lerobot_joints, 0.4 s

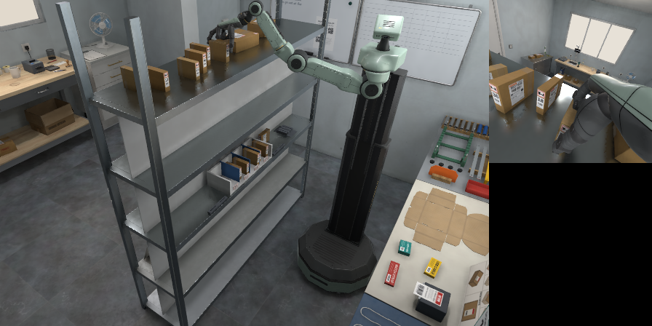R joints 69 98 45 8 -94 23, 427 -729 847, 38 -9 -92, 14 -98 15, 82, tips 19 -6 149, 27 50 77, 5 140 148, -13 45 71. Torso joints 827. Base. Camera 1884 480 1440, -66 -47 -58, -59 81 1
{"j1.pos": 69.4, "j2.pos": 97.9, "j3.pos": 45.2, "j4.pos": 7.6, "j5.pos": -93.6, "j6.pos": 22.6, "grip.pos": 71, "thumb_x.pos": 19.2, "thumb_y.pos": -5.7, "thumb_z.pos": 149.0, "index_x.pos": 27.5, "index_y.pos": 50.5, "index_z.pos": 77.1, "middle_x.pos": 5.2, "middle_y.pos": 140.2, "middle_z.pos": 148.1, "ring_x.pos": -13.3, "ring_y.pos": 45.0, "ring_z.pos": 70.5, "t1.pos": 827.0, "forward.pos": 0.0, "left.pos": 0.0, "turn_left.pos": 0.0}

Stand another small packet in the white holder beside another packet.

{"j1.pos": 69.4, "j2.pos": 97.8, "j3.pos": 45.4, "j4.pos": 7.6, "j5.pos": -93.6, "j6.pos": 22.6, "grip.pos": 68, "thumb_x.pos": 18.2, "thumb_y.pos": -3.7, "thumb_z.pos": 149.0, "index_x.pos": 27.1, "index_y.pos": 49.7, "index_z.pos": 77.7, "middle_x.pos": 5.2, "middle_y.pos": 134.2, "middle_z.pos": 150.1, "ring_x.pos": -13.3, "ring_y.pos": 45.4, "ring_z.pos": 71.1, "t1.pos": 827.0, "forward.pos": -0.2, "left.pos": 0.0, "turn_left.pos": 0.0}
